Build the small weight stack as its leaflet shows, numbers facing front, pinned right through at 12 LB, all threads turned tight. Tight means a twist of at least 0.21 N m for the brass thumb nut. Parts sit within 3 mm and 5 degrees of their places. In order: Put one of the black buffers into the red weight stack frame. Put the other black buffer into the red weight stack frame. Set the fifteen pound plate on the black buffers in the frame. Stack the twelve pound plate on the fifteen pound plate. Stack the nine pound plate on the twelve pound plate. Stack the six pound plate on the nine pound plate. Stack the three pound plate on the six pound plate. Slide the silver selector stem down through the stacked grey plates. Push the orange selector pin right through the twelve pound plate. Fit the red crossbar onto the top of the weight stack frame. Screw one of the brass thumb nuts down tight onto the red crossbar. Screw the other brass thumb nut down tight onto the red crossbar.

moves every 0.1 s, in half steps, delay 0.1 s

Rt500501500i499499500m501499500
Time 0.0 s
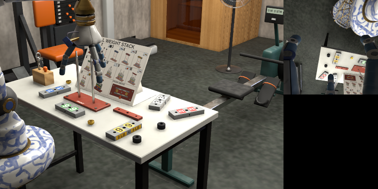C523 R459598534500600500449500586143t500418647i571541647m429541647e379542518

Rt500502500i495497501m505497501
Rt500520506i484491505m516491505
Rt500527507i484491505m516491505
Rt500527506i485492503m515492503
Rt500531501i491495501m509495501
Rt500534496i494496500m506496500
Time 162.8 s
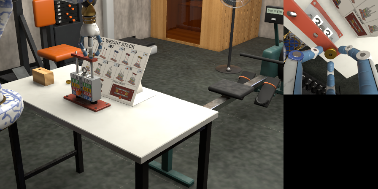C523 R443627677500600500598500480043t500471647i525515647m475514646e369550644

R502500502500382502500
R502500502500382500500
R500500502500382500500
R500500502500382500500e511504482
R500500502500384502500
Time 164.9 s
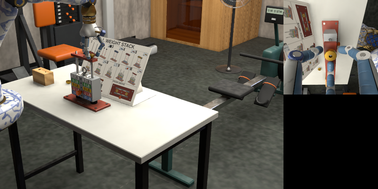C523 R442628678500600500404500471043t500471647i525515647m475514646e378554629

R498500500500502500500t500505500i496497500m504498500
Rt500505500i495497500m505497500
R500498500500502500500t500505500i495498500m505497500
Rt500501500i495498500m505498500
R500500500500502500500t500499500i498499500m505497500
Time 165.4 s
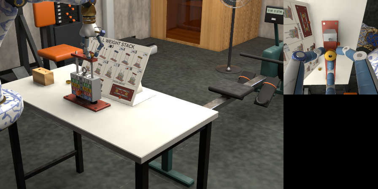C523 R442628678500600500404500472030t500477647i519511647m480511647e378554630

Ri500500499m505497500
R500500500500502500500t500507497i492495496m507496496
R500500500500510500500t500518492i479488488m519489488
R500500500500546498500t500522489i473485483m525486482
R502498500500586498500t500521490i474486484m524486484
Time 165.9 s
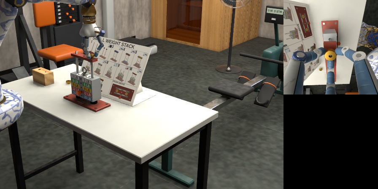C523 R442628678500600500403500476025t500478646i518510646m484510646e378554630

R502498502500610500500t500521490i473485483m525485483
R502498502500616500500t500524488i470484480m528483480
R502498500500618498500t500526486i467482476m530481476
R502498500500618498500t500527485i466481474m531480475e492496512
R504498499500618500500m531479475
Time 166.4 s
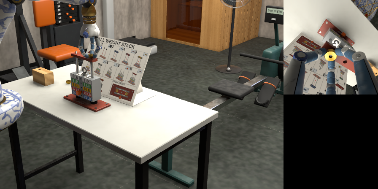C523 R442628679500600500433500574023t500480646i517510646m485510646e374552635

R504498497500618500500
R504498497500618498500
R504498497500618498500
R503498495500618500500
R503498495500618500500
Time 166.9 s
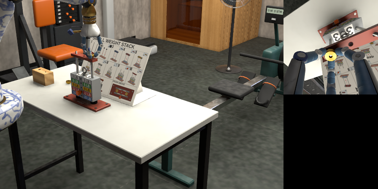C523 R443628678500600500537500593023t500480646i517510646m485510646e372551640

R501498496498618498500
R501498496498618498500i465482474
R501498496500618500500
R499498494500618500500
R499498494500618500500
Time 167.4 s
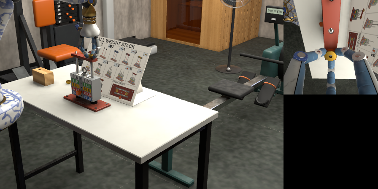C523 R443628678500600500600500509023t500480646i517510646m485510646e370550644

R499498494498618498500e495498507
R499498496498618498500
R497498496500618500500
R497498496500620500500
R497498496498620500500
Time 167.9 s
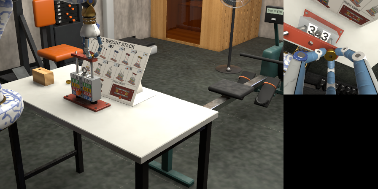C523 R442628678500600500561500421023t500480646i517510646m485510646e369550646

R498498498498618500500
R498498498500618500500
R498498498500618498500
R498498500498610500500
R498498500498568500500
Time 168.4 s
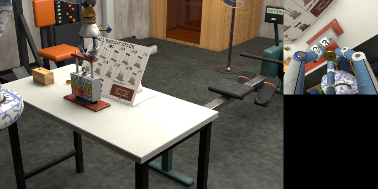C523 R442628678500600501456501410023t500479646i516510646m484510646e367550650

R498498500500524500500i466483474
Rt500525486i468484477m528481478
Rt500521490i473487483m524484484
Rt500517492i477489487m520487488
Rt500506498i492496497m508495497
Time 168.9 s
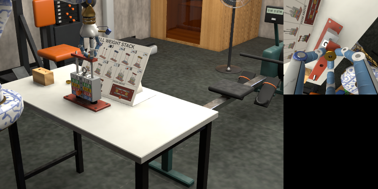C523 R442628678500600500431500428024t500479646i516510646m483509646e366550651

Rt500499500i501500500m501500500
Rm500501500
R500498500500492500500t500499499i501501499m499501499
R500498498500450500500t500499499i501501499m498501499
R500498498500406500500t500495499i505503499m494504499
R500498498500386500500t500493500i507503500m493504500
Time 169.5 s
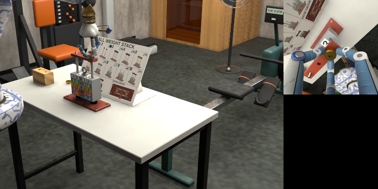C523 R442628678500600500461500408031t500475646i520512646m480511646e367550650

R500498498500382500500i505502501e508500480
R502498498500382502500t500499501i503501501
R504498497500382502500
R502500500500382500500
R500500500500382500500
